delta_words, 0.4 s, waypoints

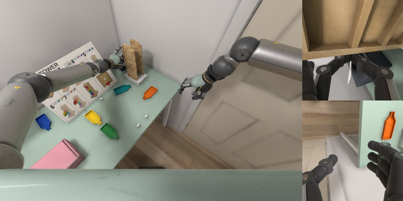R 197 531 401, -29 94 18, -79 -34 51, 56, tips 0 -38 145, 23 36 147, 0 36 147, -23 36 146. L -194 582 741, 39 44 81, -13 90 -42, 0, tips 0 6 143, 23 -85 142, 0 -5 146, -23 -82 143. Base. Head 0 56. Camera 1504, 0 83 56, 100 0 0

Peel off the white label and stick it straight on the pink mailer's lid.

R right 0 close 1t500500500i500499500m500500500r500501500 L left 12 up 57 near 11 tipaway 6 cw 1 tipright 3 open 1t500481489i500501500m500532478r500504502 B500500500
